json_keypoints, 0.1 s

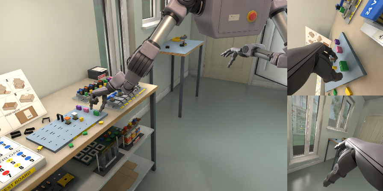R 316 -239 211, 45 38 -81, 89 -17 42, 96, tips 15 -12 123, 26 105 124, 5 106 125, -16 106 122, -40 102 103. L 172 669 58, -41 40 -82, -58 -81 -11, 30, tips 15 -15 124, 23 -77 126, 5 -44 74, -11 -40 66, -27 -38 59. Base. Camera -938 644 655, 88 -20 -44, -24 -97 -3
{"right": {"points": [262.2, -285.0, 307.8, 264.1, -229.2, 186.8, 367.8, -248.7, 235.0], "thumb": [15.0, -12.1, 123.1], "index": [25.9, 105.5, 124.4], "middle": [5.0, 106.4, 125.3], "ring": [-16.1, 106.2, 121.7], "little": [-39.7, 102.0, 103.2]}, "left": {"points": [221.2, 621.3, 156.7, 157.8, 649.2, 55.5, 187.1, 689.7, 60.8], "thumb": [15.2, -15.2, 124.3], "index": [23.2, -77.4, 125.9], "middle": [5.0, -43.5, 74.5], "ring": [-11.3, -40.1, 66.5], "little": [-27.1, -38.0, 59.0]}, "base": [0.0, 0.0, 0.000]}

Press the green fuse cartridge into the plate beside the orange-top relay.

{"right": {"points": [262.2, -285.6, 307.7, 264.0, -229.8, 186.7, 367.7, -249.2, 234.9], "index": [25.9, 105.4, 124.4], "ring": [-16.1, 106.2, 121.8]}, "left": {"points": [222.8, 621.3, 139.7, 159.4, 648.9, 38.5, 188.2, 689.4, 43.9], "thumb": [14.7, -15.3, 124.3], "index": [23.5, -77.6, 126.0], "ring": [-11.3, -39.9, 66.1], "little": [-27.2, -38.0, 59.1]}}
